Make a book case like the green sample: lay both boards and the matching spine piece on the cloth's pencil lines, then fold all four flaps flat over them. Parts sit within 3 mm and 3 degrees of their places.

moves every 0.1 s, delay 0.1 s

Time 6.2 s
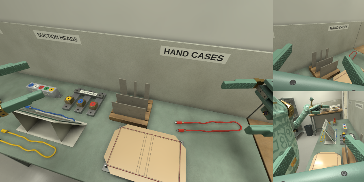C545 R554557295400506503503495600110e607599237 L435553314574507567565517426110e389593220

hold
B498500504
B492499515
B484499529
L499499497 B476498544
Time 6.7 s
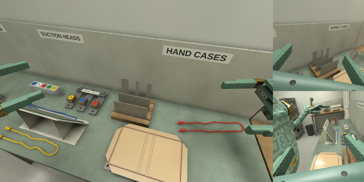C546 R554557295400506503503496600110e607598236 L435553314574507567565517426110e388593219

B469497556
B464496566
B460495573
B458495577
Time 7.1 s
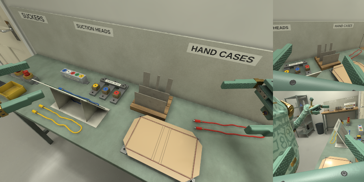C545 R554557295400506503502495600110e607599237 L435553314574507567565517426110e389593219

B458495577
B460495573
B464496566
B469497557
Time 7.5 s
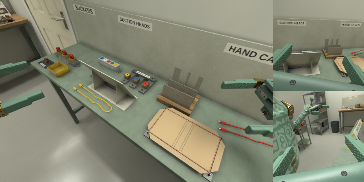C545 R554557295400507503502495600110e607599238 L435553314574507567565517426110e389593220

B475498546
B482498533
B491499517
hold
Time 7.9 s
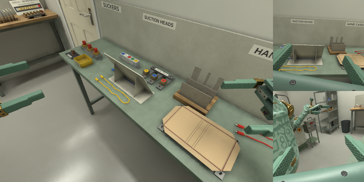C545 R554557295400507503503495600110e607599238 L435553314574507567565518426110e389593220

hold
hold
hold
hold
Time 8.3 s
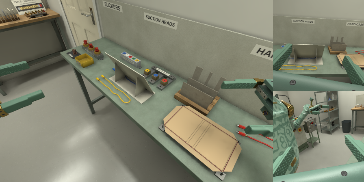C545 R554557295400506503503495600110e607599237 L435553314574507567565517426110e389593220

hold
hold
R499499500
R498496499501499501500
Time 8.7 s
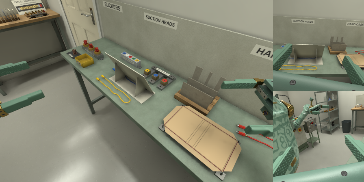C545 R554557295400506503503495600110e607599237 L435553314574507567565517426110e389593220

R494492500501498503500e502497503
R491487500502497505500e504495504
R487482499502496507500e505494505
R484477499502495509500e505493508
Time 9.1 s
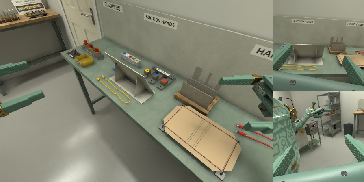C545 R551552295400500499499493600110e608597239 L435553314574507567565517426110e389593220

R482473500501495511500e506491509
R481469500499494514500e507489510
R481465501497494516500e508487510
R482463503493495517500e508486511
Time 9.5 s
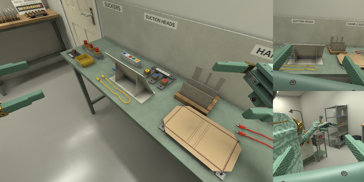C545 R543540295402481490491493599110e611592244 L435553314574507567565517426110e389593220

R483463507489497518500e509485510
R484465513484498518500e509483510
R485469520480499517500e510481510
R487476528475501515500e510480510
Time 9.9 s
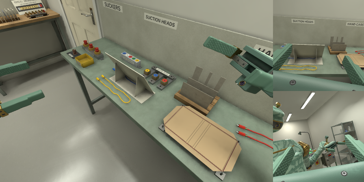C545 R536526300410457493487512598110e615585249 L435553314574507567565517426110e389593220

R488486537470504513500e511480508
R489499544466506510500e510480507
R490514549463508506500e510479505
R492529551460510502500e510479504
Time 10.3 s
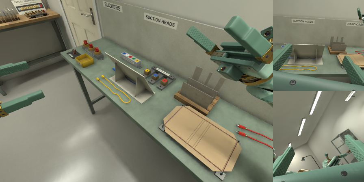C545 R531524318417448522489554583110e619576252 L435553314574507567565517426110e389593219

R495544550459511499500e511479502
R499558545458512495500e510479501
R503569537458513492500e510479500
R508576526459513490500
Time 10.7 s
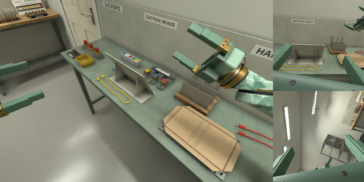C545 R530547336422477558503592540110e623568253 L435554314574507567565517426110e389593219

R513581515460511488500
R518578505463510487500
R521573496467509487500e507483498
R521566489470508488500e505489497
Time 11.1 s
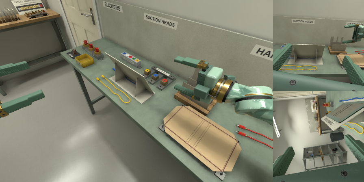C545 R536579339431525568522597487110e626561252 L435553314574507567565517426110e389593219

R520556485473507489500e504490498
R519546483477505491500
R516536483482504492500
R513526486487503494500
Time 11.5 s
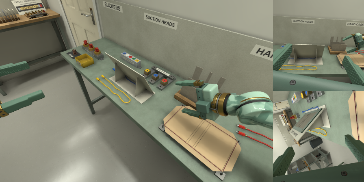C545 R544599333442555560532583455110e628557251 L435553314574507567565517426110e389593219

R508516490491501496500
R504507495
R501502499499500499500
hold
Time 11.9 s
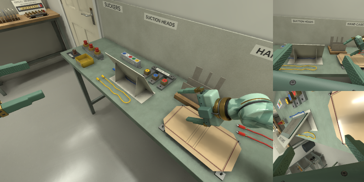C545 R546604330445562556535578448110e628556250 L435553314574507567565517426110e389593219

R499499500
hold
R501499501499501500500
R506500508497505500500
R514501521492511500500
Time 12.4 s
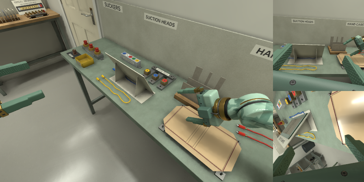C545 R546604330445562556534577447110e628556251 L435553314574507567565517426110e389593220

R524501534487519501500e491500517
R532498542483527503500e487502521
R536495544479534506500e483501526
R536490542476538508500e479497530
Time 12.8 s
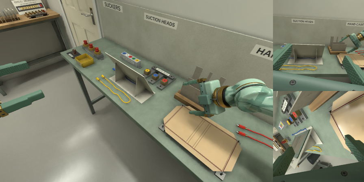C545 R556604345461573556513565425110e623556260 L435553314574507567565517426110e389593219

R533487536474540510500e476496531
R527484527474539512500e474495530
R519484516475536512500e474495527
R512485508477532512500e476495524
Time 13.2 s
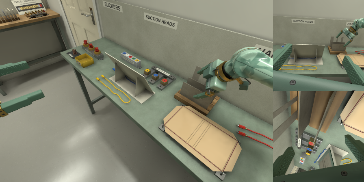C545 R569599359476588542460531414110e612554272 L435553314574507567565517426110e389593219

R505488503480526510500e479495519
R502491500485518508500e484496514
R500494499490511505500e489497509
hold
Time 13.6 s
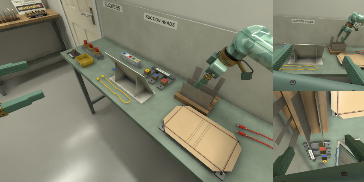C545 R571594360476594526431502428110e605552278 L435553314574507567565517426110e389593219

hold
R500499500
hold
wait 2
R500503499500500500460
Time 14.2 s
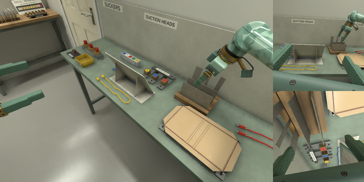C545 R571594360476594524429500429110e605552278 L435553314574507567565517426110e389593220

R500506498500500500460
R500510497500500500460
R499512497500500500460
R499514497
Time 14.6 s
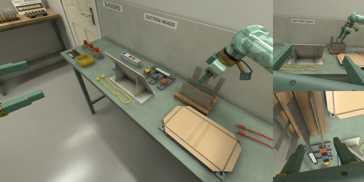C545 R571598359476594524429500429034e605554277 L435553314574507567565517426110e389593220

R499513497499500500500
R499513497
R499514497
R500517498
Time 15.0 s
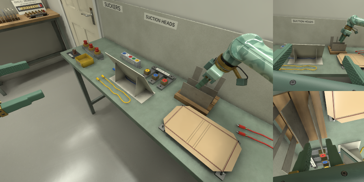C545 R570603358476594523429499429032e605557277 L435553314574507567565517426110e389593220

R500519498
R500518499
R500514499
R500510499
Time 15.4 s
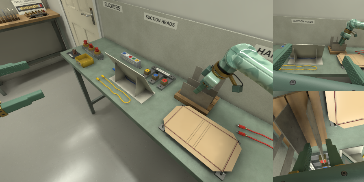C545 R570611358476594523429499429032e605561276 L435553314574507567565517426110e389593219

R500505500
hold
R500500500
R500500499500500501468
hold
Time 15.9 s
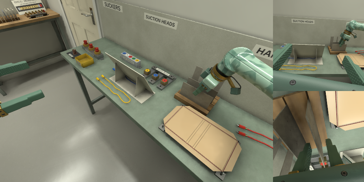C545 R570612358475594523429499429032e605562276 L435553314574507567565517426110e389593220

R500499500500500500500
R500499500
hold
hold
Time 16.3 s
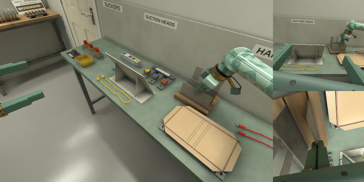C545 R570612358475594523429499429002e605562276 L435553314574507567565517426110e389593220

hold
hold
R500499499
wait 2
R500495499
R500489499
R499481499
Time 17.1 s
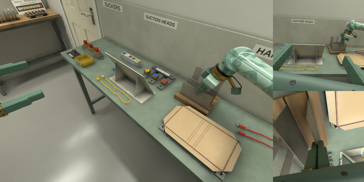C545 R570610357475594523429499429002e605561276 L435553314574507567565517426110e389593219

R499475499501499500500
R497474495504494500500
R496478491507489500500
R496486489510486500500
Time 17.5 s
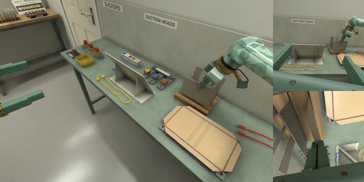C545 R570601356474593526435503424002e609558274 L435553314574507567565517426110e389593220

R496492489511485500500
R495496489511484500500
R494496488511484500500
R495496488511484500500
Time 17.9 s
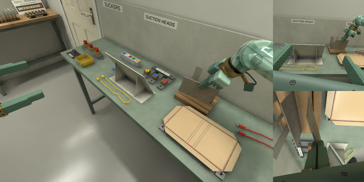C545 R567598351467588534453516413001e615561267 L435553314574507567565517426110e389593220

R495496488511485500500
R495496488511485500500
R494496488511484500500
R495497488511484500500
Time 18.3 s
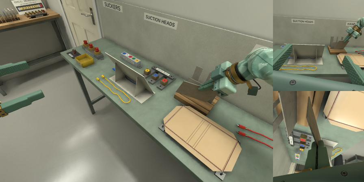C545 R565596346458582540473531409001e619565260 L435553314574507567565517426110e389593220

R495500488511484500500
R495502488511485500500
R494505488511485500500
R494506487511484500500
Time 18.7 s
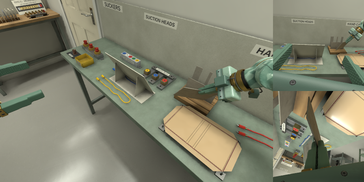C545 R563597341449575542493546411001e622569254 L435553314574507567565517426110e389593220

R495507487511484500500
R495508487511484500500
R494508487511484500500
R494508487511484500500
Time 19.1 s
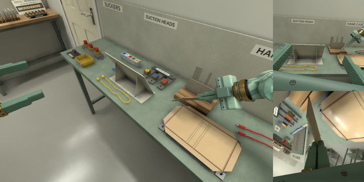C545 R561600336439568541513559421001e623574248 L435553314574507567565517426110e389593220

R494507487511485500500
R495507486511485500500
R495508486511484500500
R495509486511484500500
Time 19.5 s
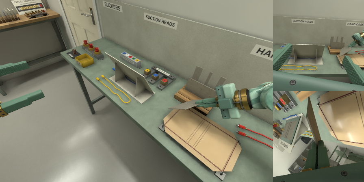C545 R559603330430561537529571436001e623578243 L435553314574507567565517426110e389593220

R494509487511485500500
R495512487510486500500
R496514488509488500500
R497514490506491500500
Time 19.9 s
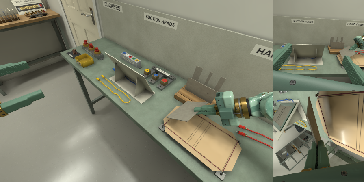C545 R557608325423556531539579454001e621582239 L435553314574507567565517426110e389593220

R498511493504494500500
R499506497
hold
hold
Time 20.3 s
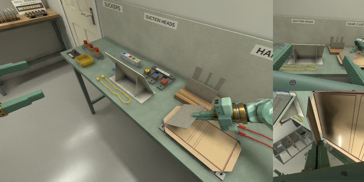C545 R556611323422555529541581459001e620584238 L435553314574507567565517426110e389593220

R499505500500501499500
R499511501
R499510501499501500500
R500506500
hold
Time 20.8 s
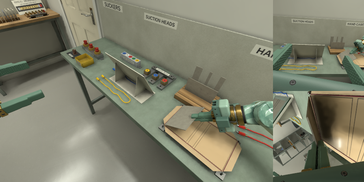C545 R556615324422556530541581458001e619586238 L435553314574507567565517426110e389593220

R500500499500500500540
R500499500501500500540
R500500500500500500540
R500500500500500500540
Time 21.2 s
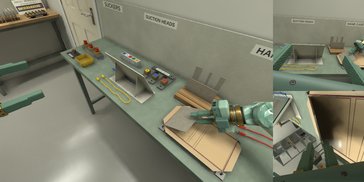C545 R556615324422555530541581458046e619586238 L435553314574507567565517426110e389593220

R500499500500500500540
R500499500500500500522
hold
hold
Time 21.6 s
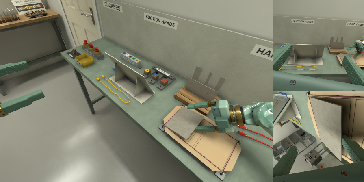C545 R556615324422555530541581458096e619586238 L435553314574507567565517426110e389593220

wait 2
R501500498
R503500496
R509499490
R514496488500501500495
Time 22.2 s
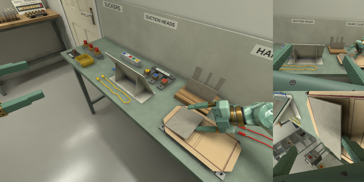C545 R557615323422555530541581458096e620585236 L435553314574507567565517426110e389593219

R513487496497505500500
R509478509493510500488
R507478517490514500500
R506485520488516500488
